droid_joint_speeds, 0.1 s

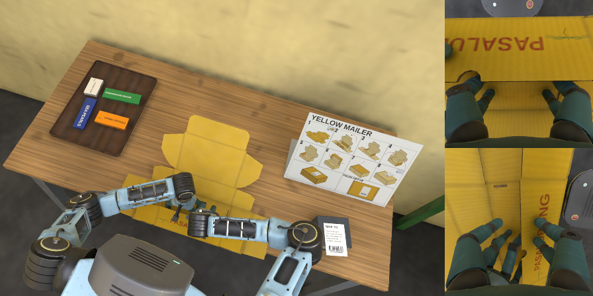R joints 80 25 -112 118 46 -76 -75, 391 -43 862, 37 -1 -93, -93 1 -37, 48, tips 18 -33 131, 19 32 131, -19 33 131, -19 -33 131. L joints 38 18 -62 92 41 -96 -32, 422 46 816, 1 0 -100, 1 100 0, 85, tips 19 51 131, 19 -51 131, -19 -50 131, -19 50 131. Torso joints 741. Base. Camera 20 -93 2085, 48 6 -88, 30 -95 10

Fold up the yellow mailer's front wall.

[0.01, 0.00, 0.01, 0.07, 0.01, -0.06, 0.04, 0.58, 0.000, 0.000, 0.000, 0.000, 0.012, -0.009, 0.000, 0.000, 0.000, 0.000, 0.000, 0.000, 0.00, 0.00, 0.00, 0.00, 0.00, 0.00, 0.00, 0.37, -0.005, -0.011, 0.005, 0.000, 0.000, 0.000, 0.000, 0.000, 0.000, 0.000, 0.000, 0.000, 0.000, 0.000, 0.000, 0.00]
